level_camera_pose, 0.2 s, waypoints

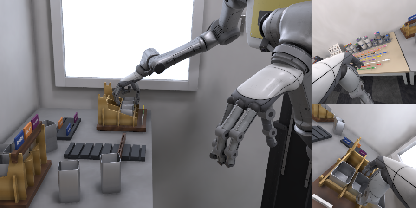R -115 463 1416, 0 100 1, -100 0 -1, 67, tips 12 9 134, 26 92 135, 7 93 135, -11 45 64. L 164 237 506, 0 100 0, 85 0 53, 104, tips 9 10 133, 25 -112 135, 6 -113 135, -11 -113 131. Base. Camera 560, 1 31 95, 100 -4 0
R471616604500600501400500499067t500500500i500500500m500500500r500500500 L541559376500600500585500553104t500500500i500500500m500500500r500500500 B500500500

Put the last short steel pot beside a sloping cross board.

R471615604500600501400500499065t500502500i500499500m500499500r500499506
